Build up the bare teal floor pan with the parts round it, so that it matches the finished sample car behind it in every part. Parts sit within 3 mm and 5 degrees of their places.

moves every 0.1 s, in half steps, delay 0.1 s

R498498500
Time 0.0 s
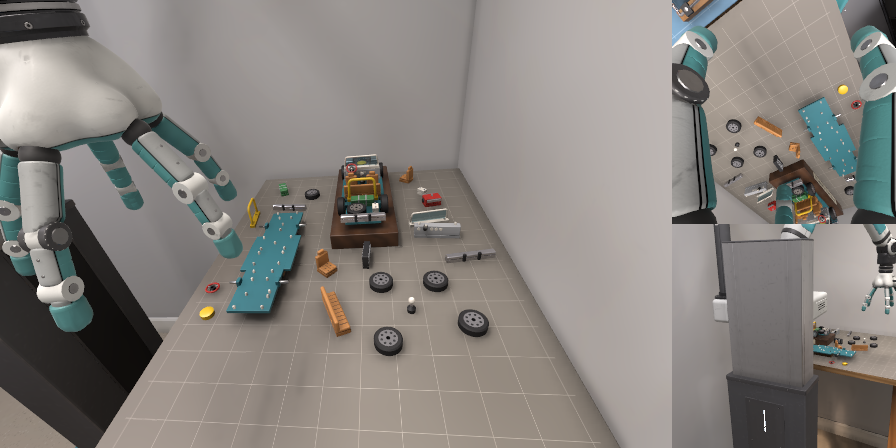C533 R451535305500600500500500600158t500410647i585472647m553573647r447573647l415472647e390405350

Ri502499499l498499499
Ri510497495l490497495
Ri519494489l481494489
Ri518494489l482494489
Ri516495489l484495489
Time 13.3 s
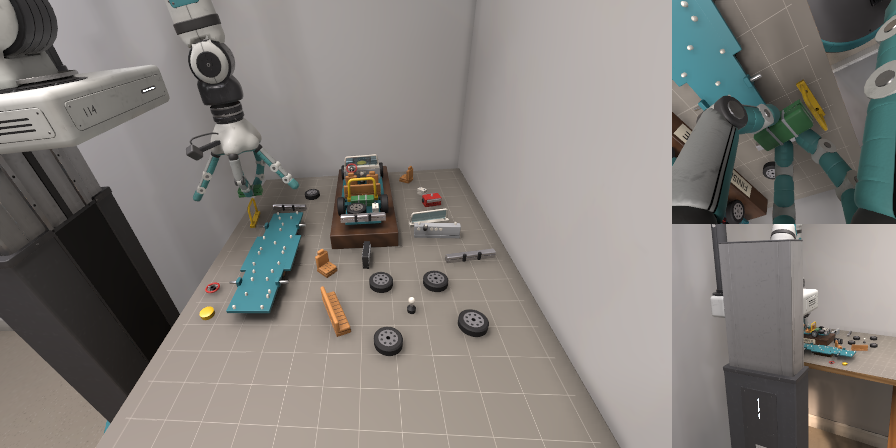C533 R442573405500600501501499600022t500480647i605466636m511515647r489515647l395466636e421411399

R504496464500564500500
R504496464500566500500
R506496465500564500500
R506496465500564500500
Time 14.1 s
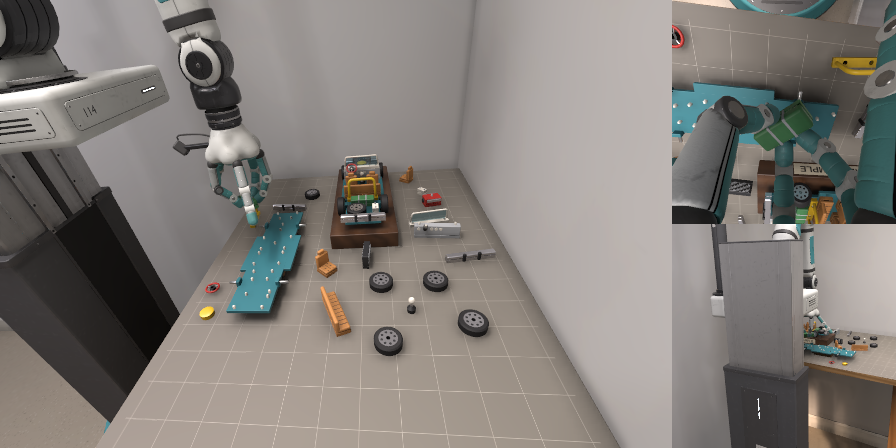C533 R445572390500600500583500555022t500480647i605466636m511515647r489515647l395466636e421410389

R506500465500566500500
R506500465500566500500
R506502465500564500500
R505502462500564500500
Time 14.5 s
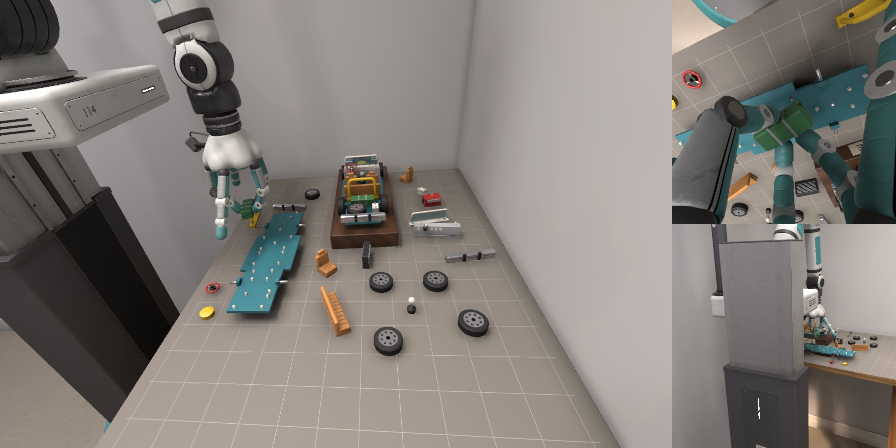C533 R446572382500600500600500508022t500480647i605466636m511515647r489515647l395466636e422411384

R505502462498564500500
R504502464498564500500
R504504464500564500500
R505506462500564500500
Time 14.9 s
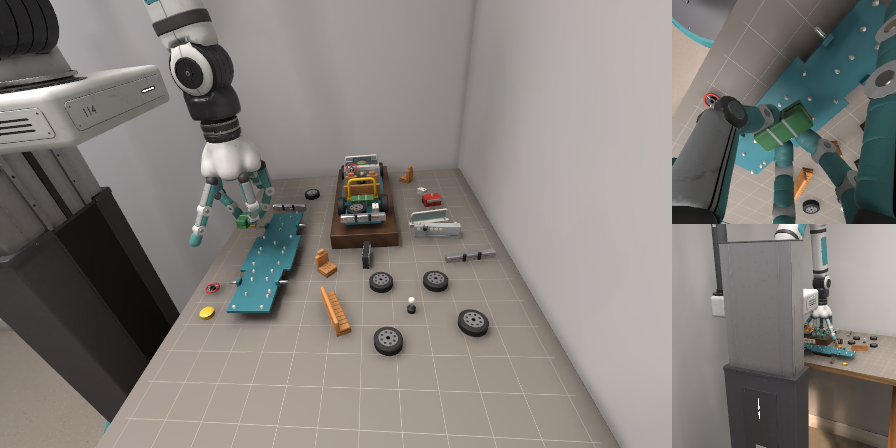C533 R448573374500600500592500461022t500480647i605466636m511515647r489515647l395466636e423412379

R507506463500564500500
R507508463500564500500
R505510462500566500500
R505510460500566500500
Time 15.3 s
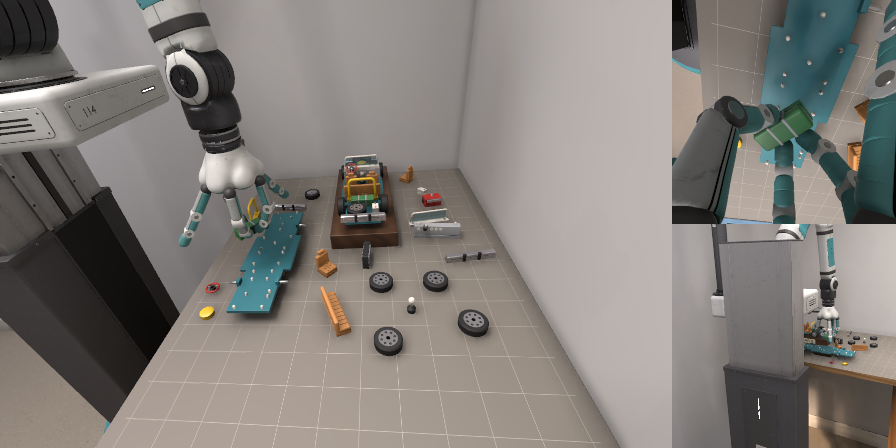C533 R450575366500600500563500422022t500480647i605466636m511515647r489515647l395466636e424414373

R507512461500564498500
R505518462498560500500
R505522462498556500500
R504528464500548500500
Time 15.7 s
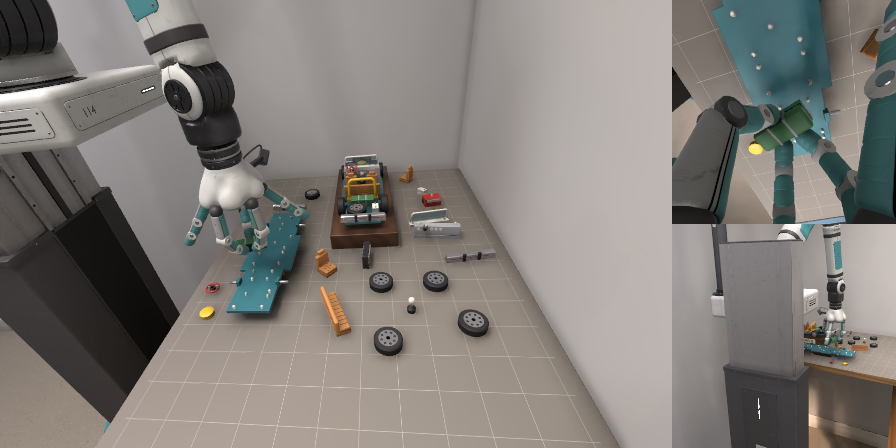C533 R451578358500600500519500402022t500480647i605466636m511515647r489515647l395466636e426417367

R505534468500538500500
R503536480500520500500
R499532494
R498518500499500498500
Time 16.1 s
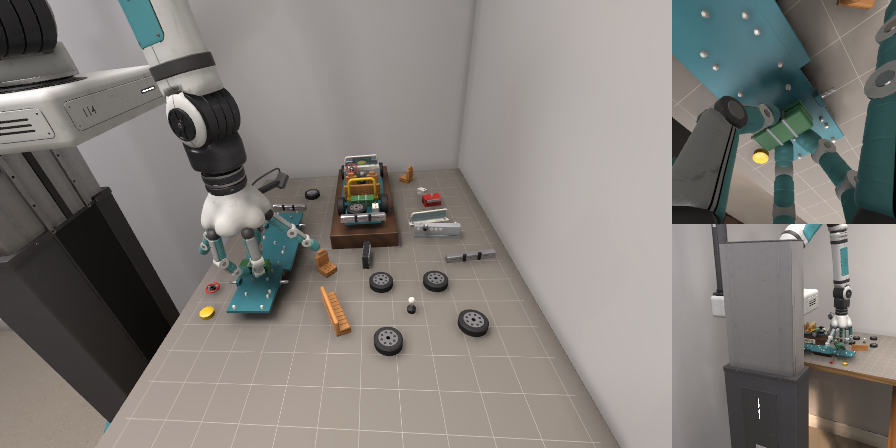C533 R453585352500600501491501400022t500480647i605466636m511515647r489515647l395466636e431424361

hold
R498498500500500500500
hold
R498498500
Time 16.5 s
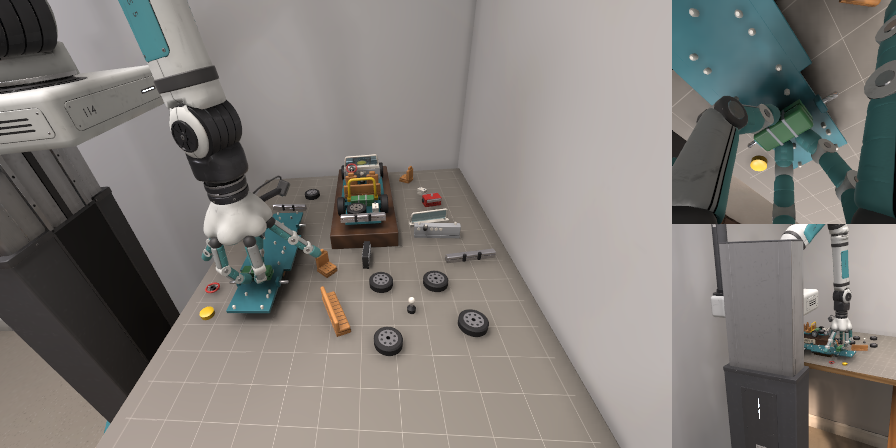C533 R453588351500600500491500400022t500480647i605466636m511515647r489515647l395466636e432426360

Rt500504497m500497498r500497499
hold
hold
R498498501
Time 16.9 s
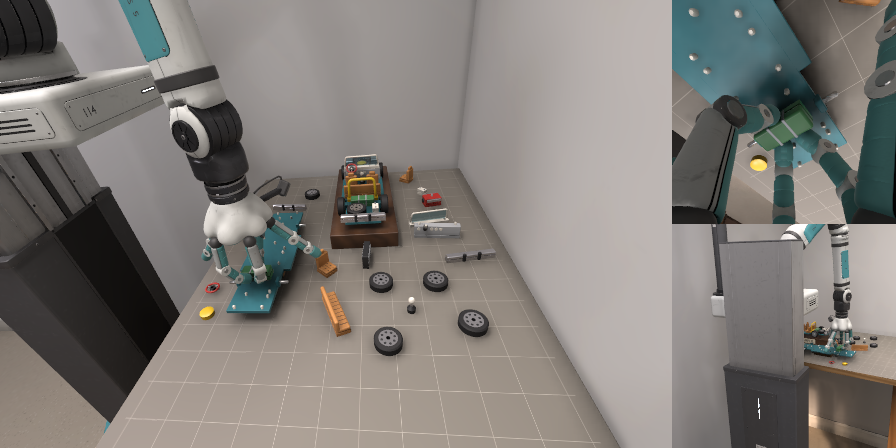C533 R453588351500600500491500400022t500480646i605466636m511515646r489515647l395466636e432426360

hold
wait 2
R499500498
R500502498
R500506498
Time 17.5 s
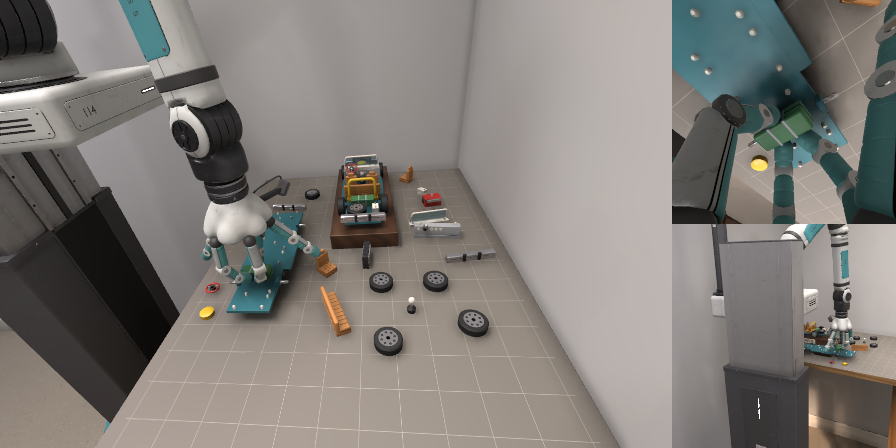C533 R453588351500600500491500400022t500480646i605466636m511515646r489515647l395466636e432426360

R498508500
R498510500
R498510500
hold
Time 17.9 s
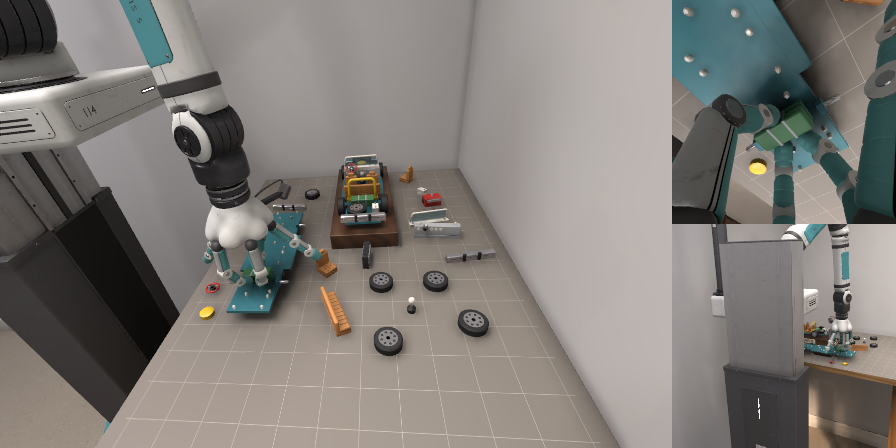C533 R453590351500600500491500400022t500480646i605466636m511515646r489515647l395466636e434428360

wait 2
Rt500503499m500498500r501498499
Rt500501500m500499500r500499500
Rt500499500m500501500r499500500
Rr499501500
Rt500499500m501501500
Rt500499500m501501500r499501500
Rt500497500m502503500r498503500
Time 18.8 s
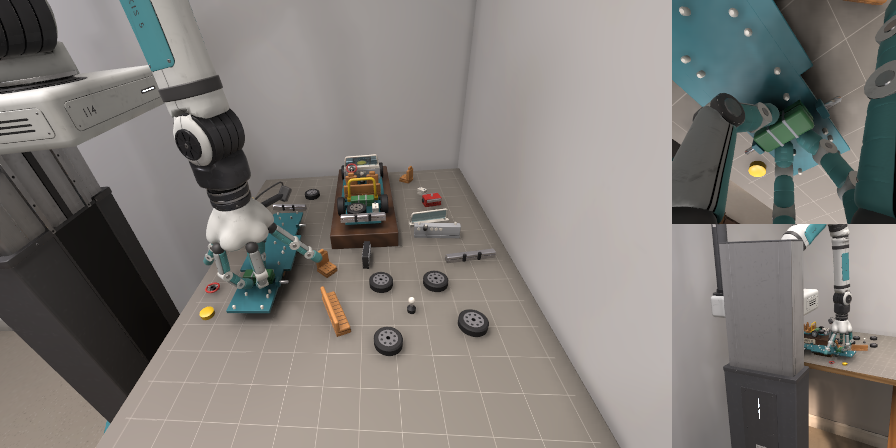C533 R453591351500600500491500400025t500479646i605466636m512516646r488516647l395466636e434428360

Rt500497500
Ri503499498m502503500r497504500l497499498
Ri505499496l495498495
Rt500499500i505499495l495499496
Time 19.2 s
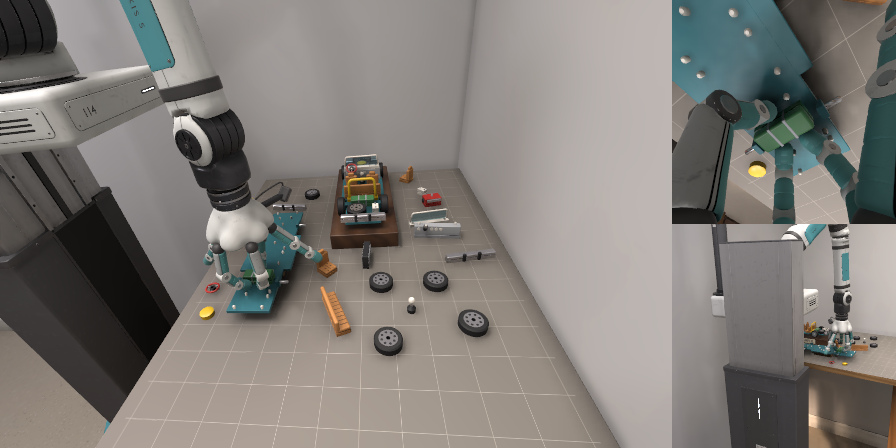C533 R453591351500600500491500400031t500476646i606465635m514519646r486519646l394466636e434428360

R498496500i505499495
R498494500i503499497l496499497
R498488500i502499498m501501500l496498496
R498484500l496498496
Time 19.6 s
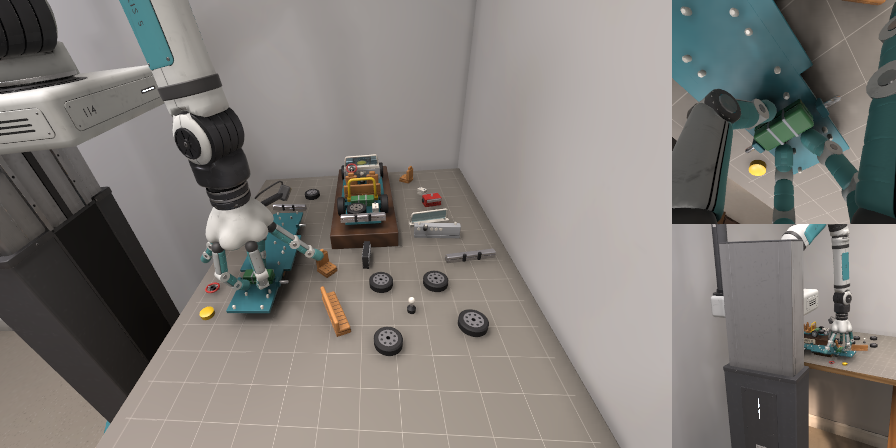C533 R453590351500600500491500400034t500475646i609465633m514520646r485521647l391465633e434428360

R498478500i504499496m501501501
R498474500i504499496
R498480500i503499498
hold
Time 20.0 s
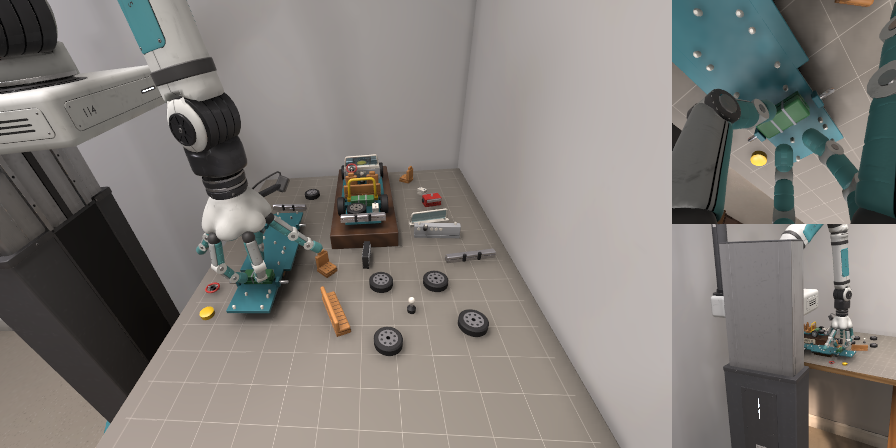C533 R453585351500600500491500400035t500475646i609465633m515521647r485521647l388464630e431424361

Ri504499496
Ri503499497
Rt500499501l499500499
Rt500490504i497501502m505507503r494508503l503501502
Rt500472506i488504509m517524505r482524506l511504508
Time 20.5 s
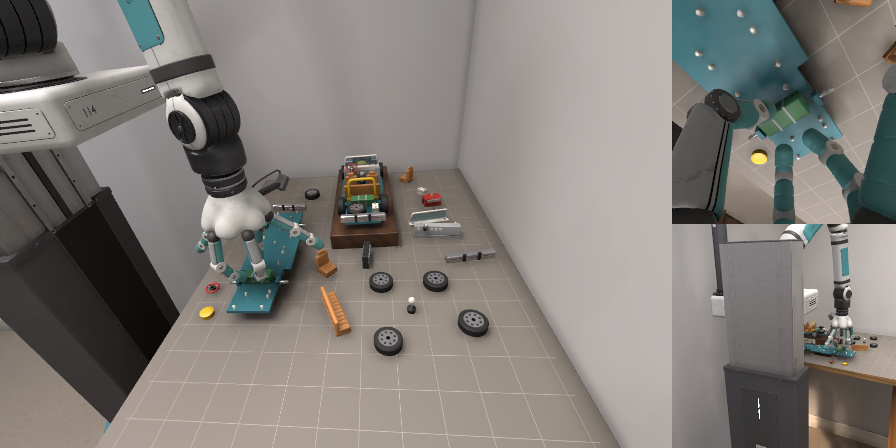C533 R453585351500600500491500400035t500475646i612464630m515521647r485521647l388463630e430424361

Rt500452504i479506514m529540503r471539504l519506513
Rt500450498i478507514m531543498r469542498l517506511
Rt500464495i484505509m523532494r477532494l511504505
Rt500480494
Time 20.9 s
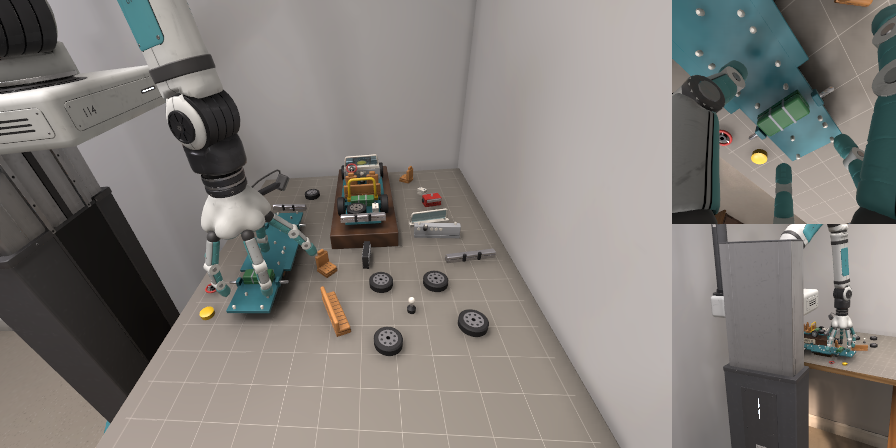C533 R453585351500600500491500400123t500429652i595469642m541556652r459555652l409470645e430424361

Rt500490497l502501500
hold
Rt500499500l501500500
R500498500t500502500
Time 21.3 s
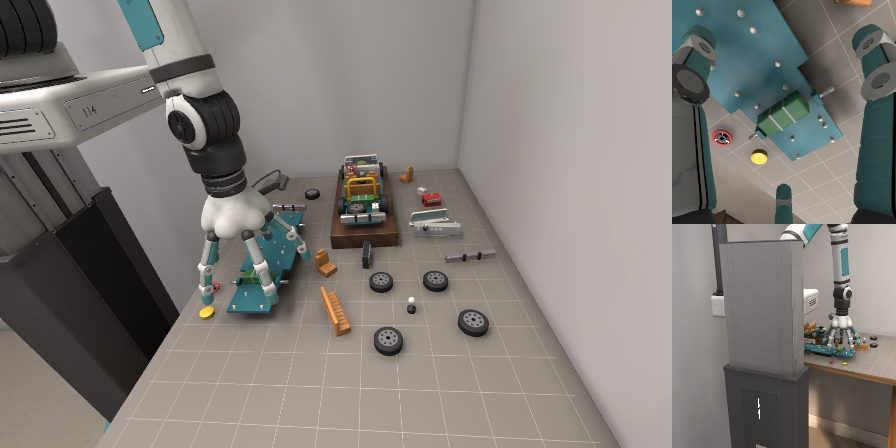C533 R453585351500600500491500400158t500408647i586472646m552573647r447572647l413472647e430424361

R508500502500496500500
R516500502500494500500t500502500i497501501m499498500r501499500l502500500
R526500504500490500500t500505500i494502501m497496500r503496500l505501500
R534500506500486500500t500508500i491503500m495493500r505493500l508503500
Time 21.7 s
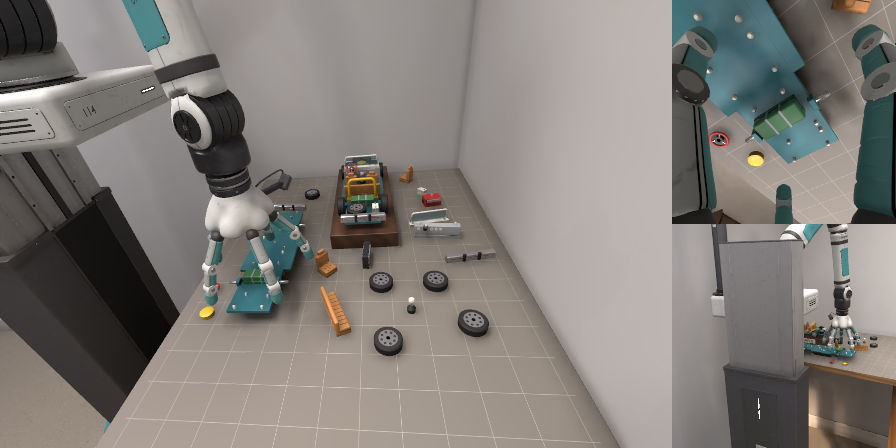C533 R455585351500600500493500400158t500411647i586472646m552572647r447573647l415472647e431424362

R541500508500482500500t500510500i490503500m494492500r506492500l509503500
R548500507502482500500t500509499i490503499m494491499r506492499l510503499
R550502508502480499500t500507500i490503500m494491500r506492500l510503500
R550502508500480498500t500506500i490503500m494491500r506492500l510503500
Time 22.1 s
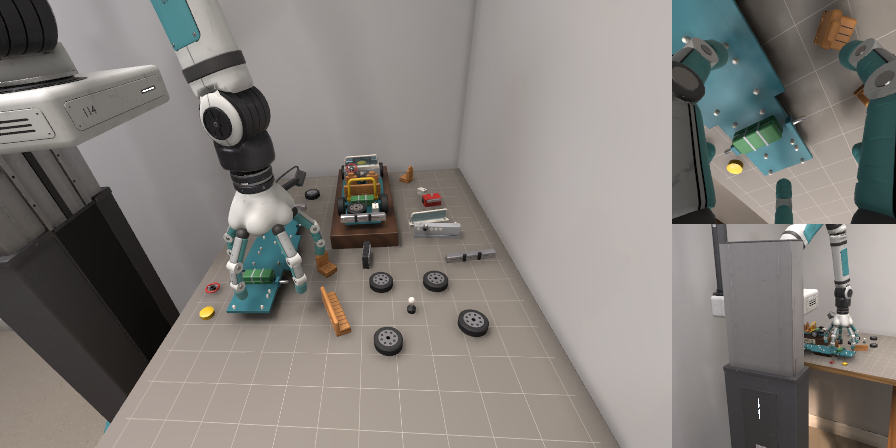C533 R464585353499600500505501400140t500422647i574476647m545563647r454563647l426476647e434426364

R550502508500480500500t500506500i490504500m494491500r506491500l510503500
R550502508500480500500t500507500i489504500m493491500r507491500l510504500
R550502508502482500500t500507500i489504500m493491500r506491500l510504500
R550502508502482500500t500508500i489503500m493491500r506491500l511504500
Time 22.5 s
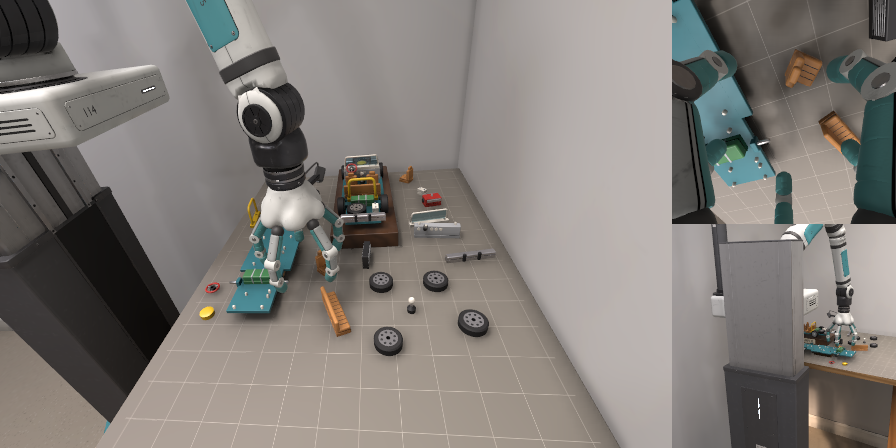C533 R475586355499600501521501402117t500430647i562480647m538552647r461553647l438480647e438430366

R550502508500482498500t500508500i495501500m497496500r503496500l504501500
R548504507500482498500t500509500i495501500m497496500r503496500l504501500
R550504508502482500500t500509500r503497500l503501500
R550506508502482500500t500499500i496501500m498497500l504501500
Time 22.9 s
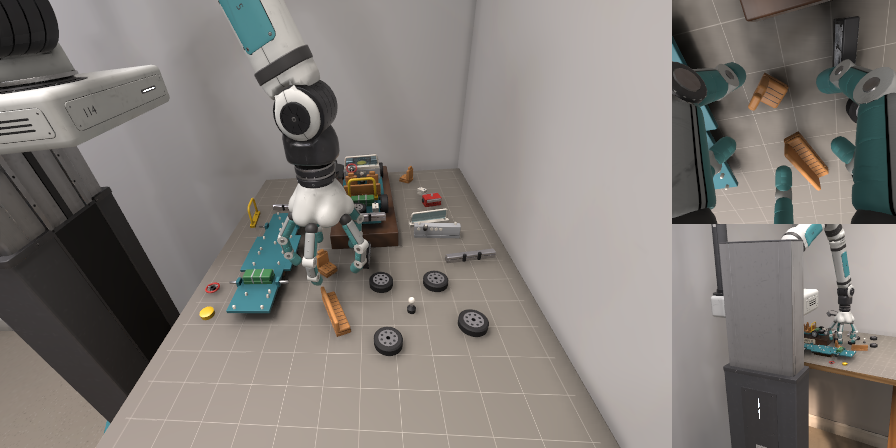C533 R486587356499600501534501406099t500440647i553483647m533545647r466546647l446483647e442434368

R548506507500484498500t500501500i493503499m496494499r505493499l509503499
R546508507500484498500t500503500i500501500m500499500r501499500l501500500
R540508505500488498500t500503500i498501500m499498500r501498500l502501500
R530510505502492500500t500504499i503499500m502503500r498502500l497499500
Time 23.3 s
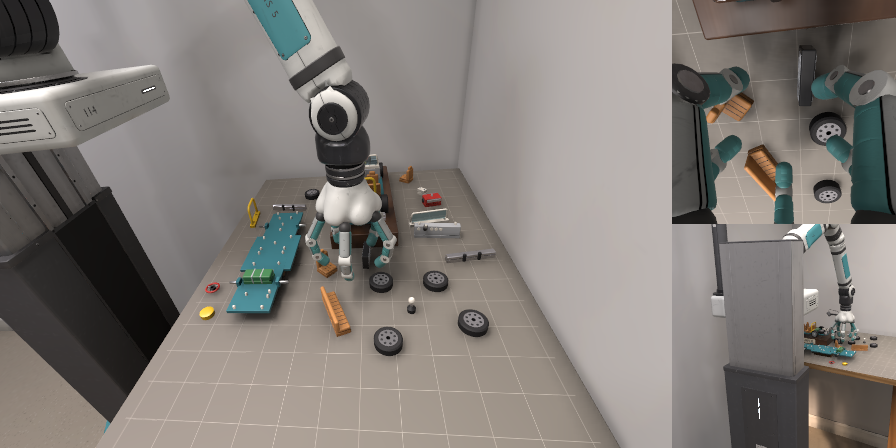C533 R497589358499600502546502411089t500443647i547485646m530540646r471541646l452485646e446440370

R516512502t500502500m501502500
R506514499500498498500
hold
hold
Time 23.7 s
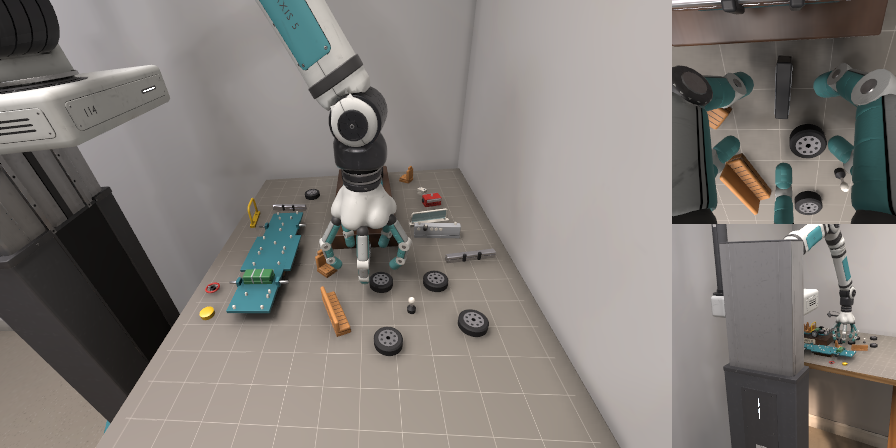C533 R502592359499600503549503413089t500447647i550484646m531542646r469542647l450484647e448444370

R498498500500500500500
hold
hold
R500504500
R500510500
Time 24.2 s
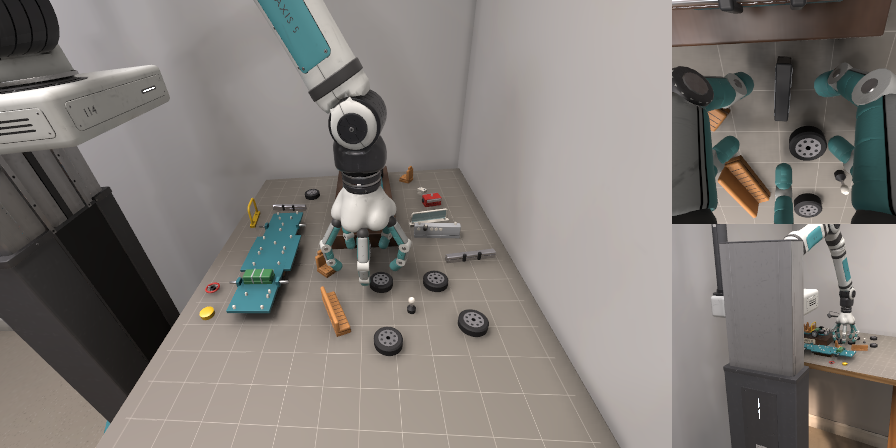C533 R502592359499600503549503413090t500447647i550484646m531542646r469543647l450484647e448444370

R499514498
R499516498
R498516500
R498514500t500502500i498500500m499499500r501499500l502500500
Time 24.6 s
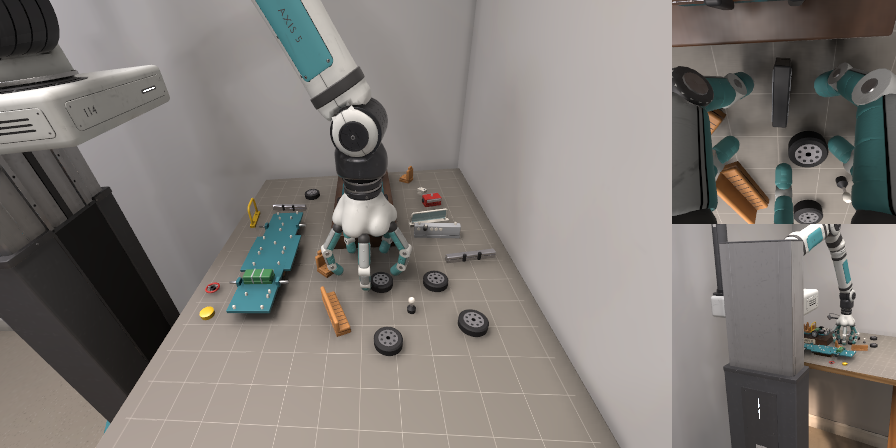C533 R502596359499600503549503413090t500447647i550484646m531542646r469543647l450484647e450447370

R499508498t500503500i496501500m497497500r503497500l504501500
R501502496t500508499i490503499m494491499r507491499l510503499
Rt500502500i498501500m499498500r502498500l502501500
R501500496t500505499i494502499m496495499r504495499l506502499
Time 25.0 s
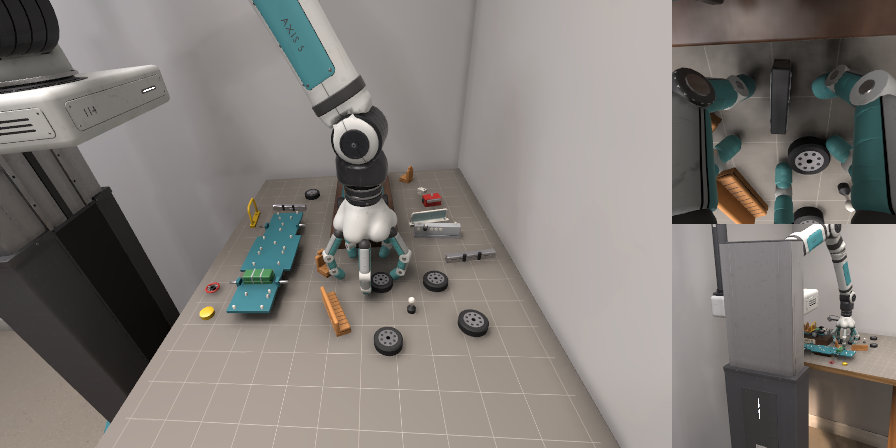C533 R502598358499600502549503413082t500450647i547485646m529539646r471540646l453485646e450449369

Rt500509498i488504497m492490497r508490497l512504497
Rt500514496i482506495m488485495r511485495l518506495
Rt500515495i480507493m486482493r514482493l521507493
Rt500495502i507498503m500506502r501505502l493498503
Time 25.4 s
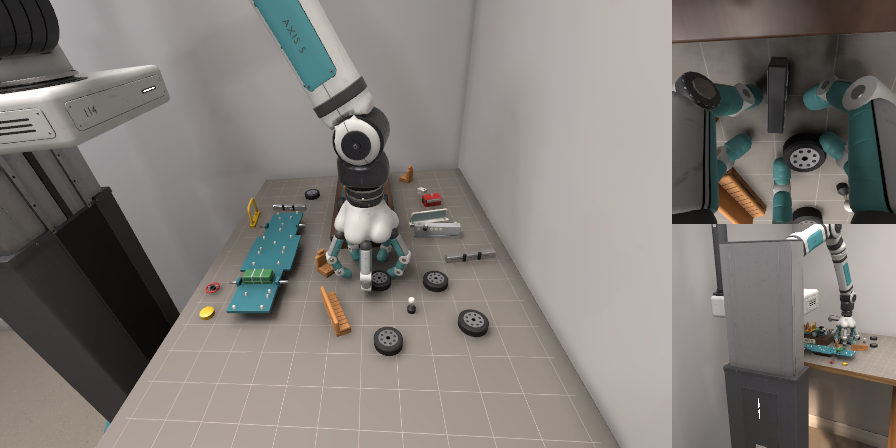C533 R503598358499600502549503413064t500461645i535489644m526530645r473531645l465489644e450449369

R498494500t500491504m502510504r498510504
R498490500t500490504m500515504r498513504
R498482500m499509501r501509501
R496472499500498502500m498506500r503506500
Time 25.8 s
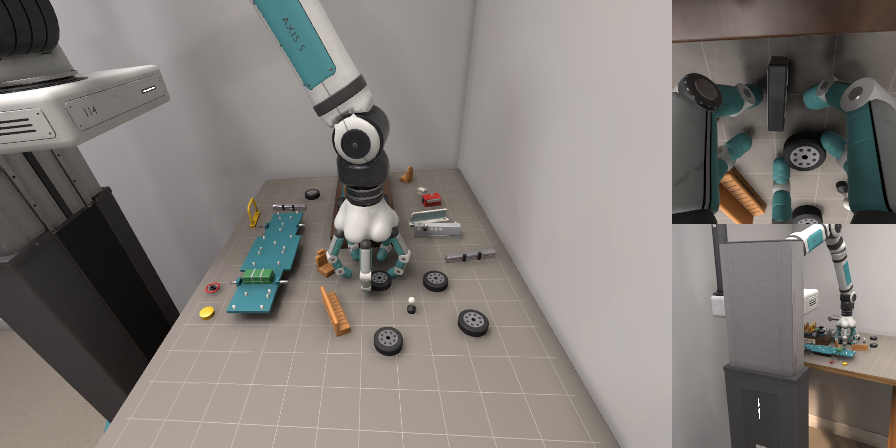C533 R503597358499600503549503413072t500457646i539487646m528535647r472535647l461487646e450448369

R486456497501494504500
R475444494502488509500m498501500r503501500
R460446488506474518500m498499500r503499500
R448458486510460527500m497498500r503498500
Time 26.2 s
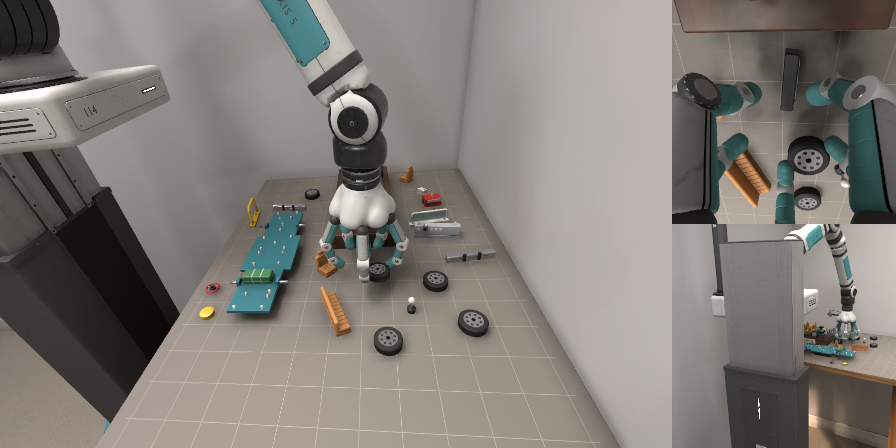C533 R500588357495600503553505415079t500456647i541487647m528541647r473541647l459487647e447442369

R446472485515454532500m497497499r503497499
R446480485517454533500m497496499r503496499
R445486483519456531500m496496499r503496499
R444492485521456532500m496496499r504496499
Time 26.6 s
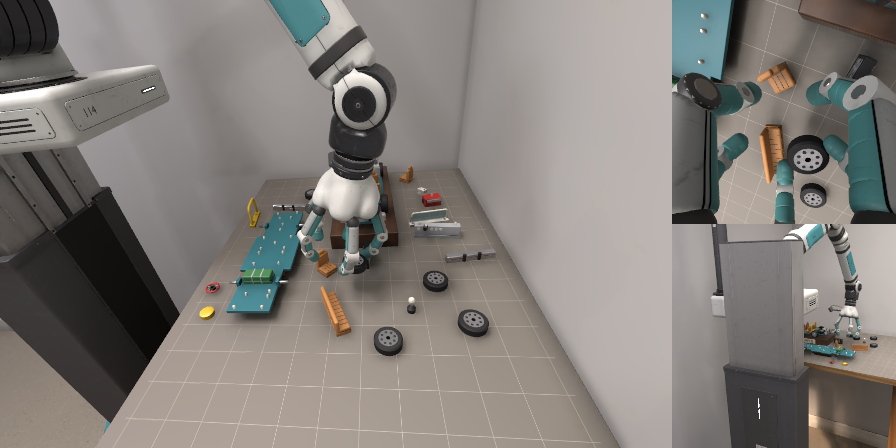C533 R488581354473596507574526438076t500456647i541487647m527539647r473539647l459487647e446441367

R446496485526458531500m496496499
R446500485528460531500r504497499
R446502485528462529500m496497499
R447506487528466527500m495498499
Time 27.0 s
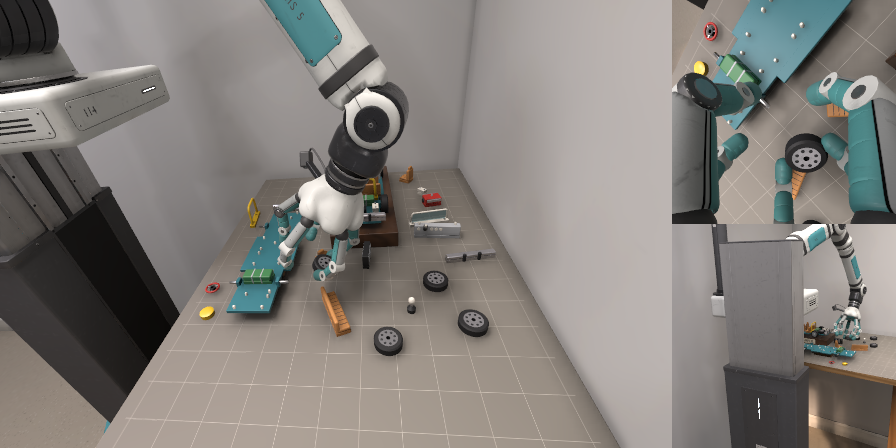C533 R476580351449585512580552470073t500456647i541487647m527536647r473536647l459487647e448447363

R451508488527474523500r504498499
R458512488523480518500r505498499
R471518491514488510500
R484522496
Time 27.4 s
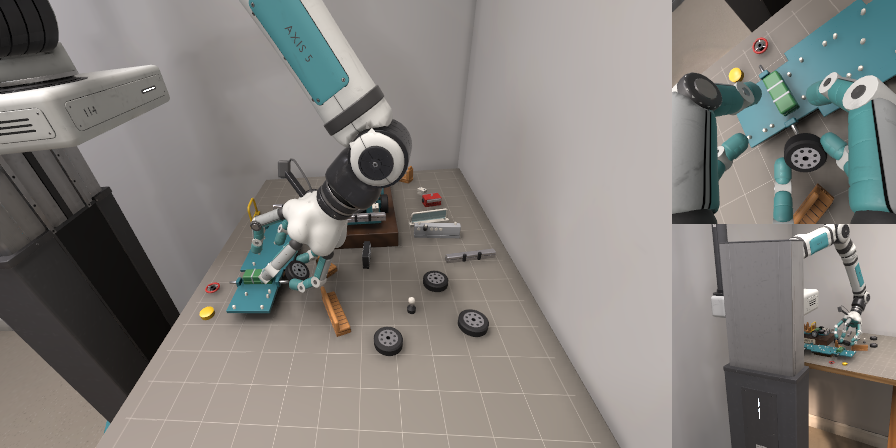C533 R465582348432572515573569499072t500456647i541487647m527535646r473535647l459487647e450455360

R492514500m495500500r505499499
R498504501500500502500
hold
Rm494499499r506499499
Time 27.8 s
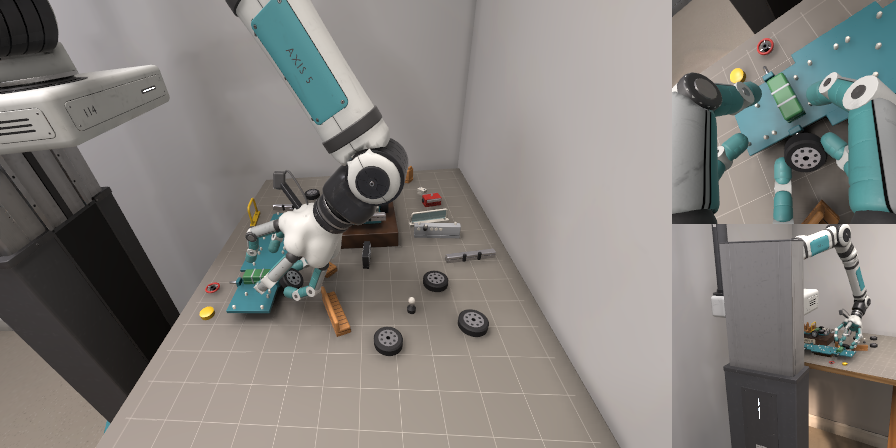C533 R463585348430570515571570502072t500456647i541487647m527535647r473535646l459487647e451458359

Rm494499499r506500499
hold
hold
R498496500m493499499
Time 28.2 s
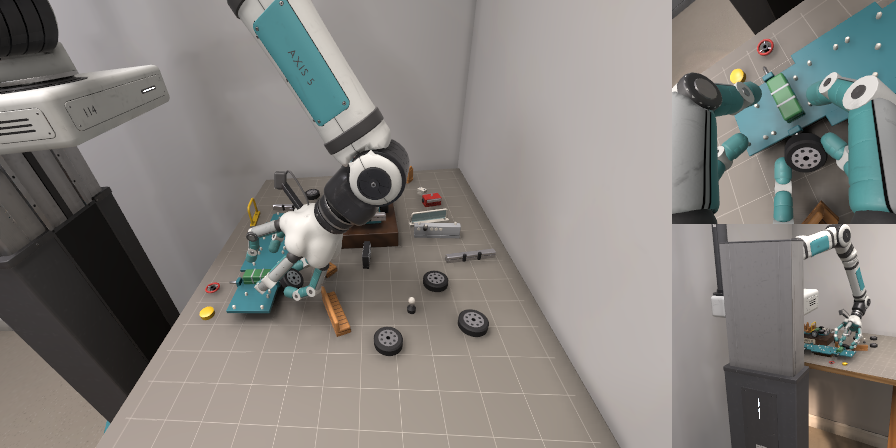C533 R463585348430570515571571502072t500456647i541487647m527535647r474535646l459487647e451459359

R498494500
R494494499500500498500r506500500
R492498500
R494502501
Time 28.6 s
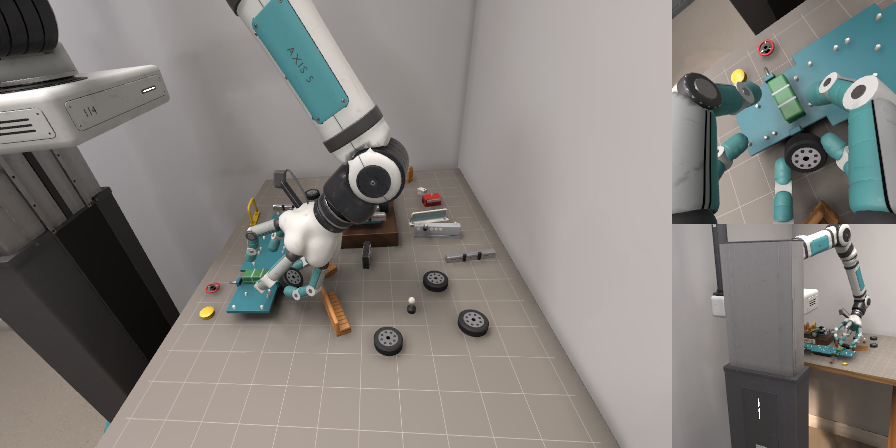C533 R463584348430570515571570502072t500456647i541487647m527536647r473536646l459487647e451458359

R498506501m493499498r507499499
R500508502
R498510501r507499499
R498510501
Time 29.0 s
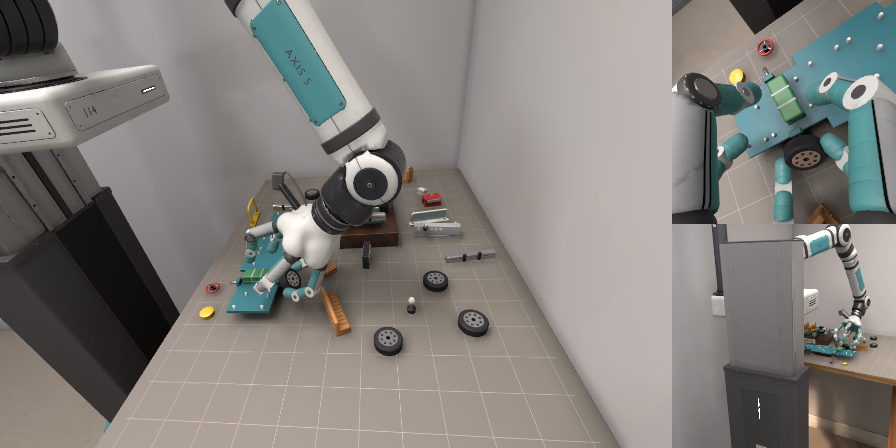C533 R463586348431570516571570502072t500456647i541487647m526535646r473536647l459487647e451458359

R496506501m493500499
Rr508499499
R494498499m493500500
R492498500
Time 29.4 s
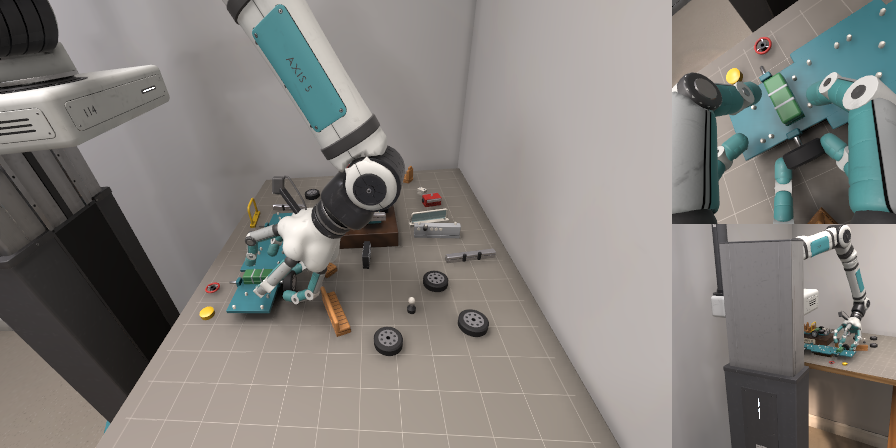C533 R462587348431570516571570502072t500456647i541487647m526535646r473536647l459487647e451459359

R489498502m493500500
R485498501m492500499r507499498
R485498501
R489498502r507500498
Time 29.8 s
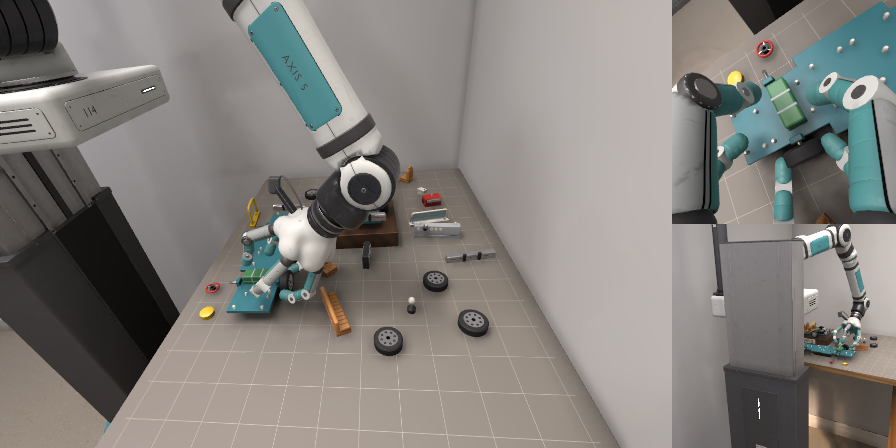C533 R460587348431570516572570502072t500456647i541487647m526536647r474535647l459487647e451458358

hold
Rr508499499
hold
Rt500498500i502499500m493500499r507500499l498499500
R496500499t500497500i503499500m494500499r507501500l497499500
R494498501t500498500i502499500r507500500l498499500
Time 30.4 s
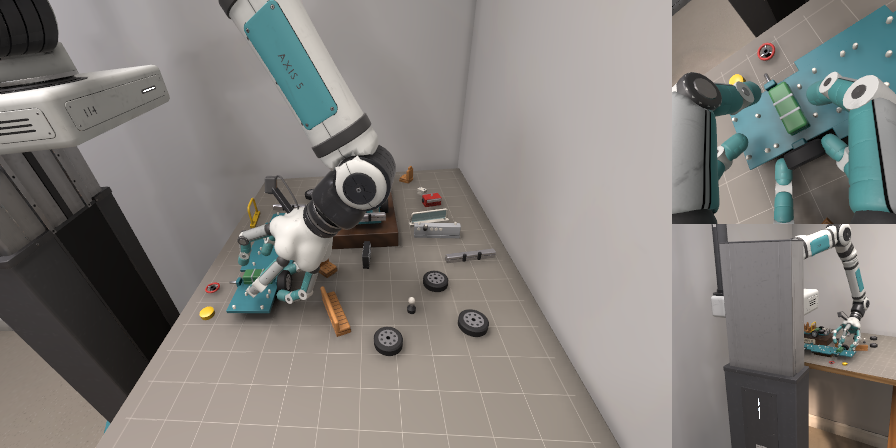C533 R459587348431571516572570502074t500455647i542486647m526537647r473536646l458486647e450457358

R492498500t500496500i504499500m496502499r505503500l496499500
R490498500t500499500i502499500m495501499r505501499l498500500
R487496501t500496500i504498500m497504499r503504499l496499500
R489496502t500496500i504499500m498504500r501504500l496499500
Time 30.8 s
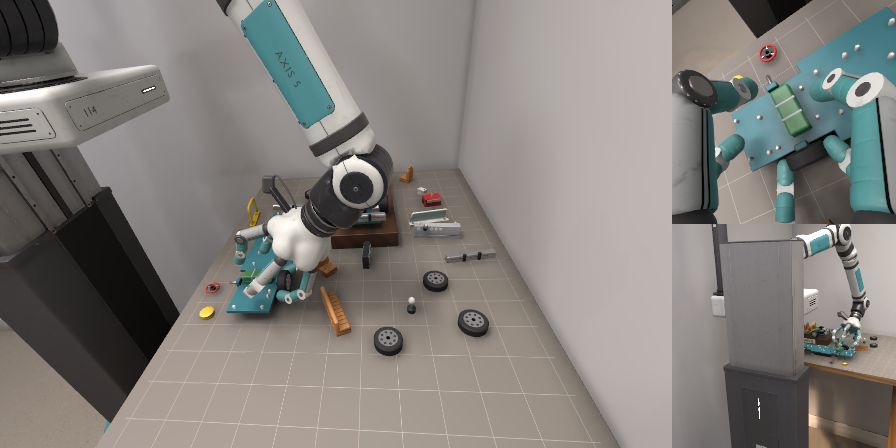C533 R459586348431571515572569502080t500452647i545485647m527540646r474540646l455486647e450457358

R492494500r501503500
R496492501m499501500r501501500l498499500
R498482500m499500500r501500500
R500470498m500499500r500499500
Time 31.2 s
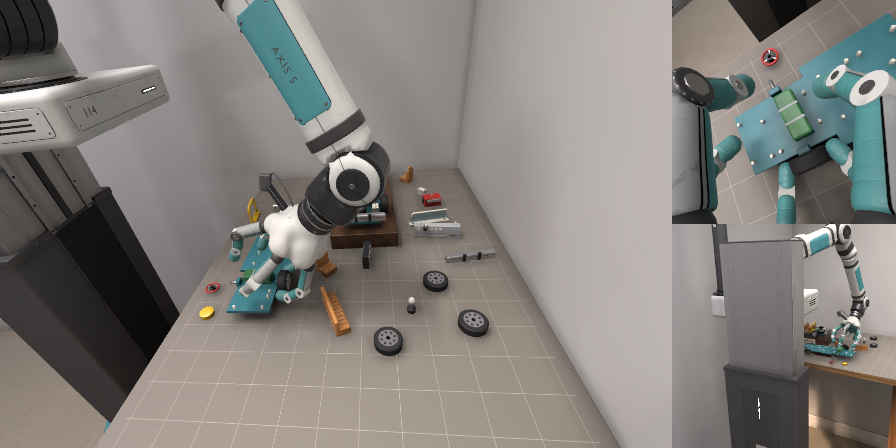C533 R458585348431571516572570502087t500448647i549484647m527544646r472544647l451484647e450455358

R515466489505510497500
R531470481510522494500t500499500i502499500m503500500r497500500l498499500
R548480470517536488500m504500500r497500500
R558488464523546481500t500499500r497500500
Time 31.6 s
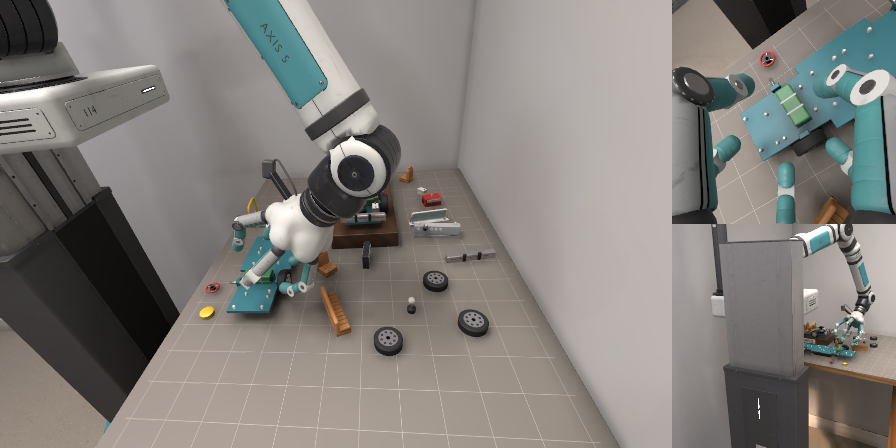C533 R463579346435572526574567497088t500448647i549484647m528543646r471543647l451484647e447452356

R559494461526550475500
R558496462527550472500
R560498465524548469500
R562498463522548466500
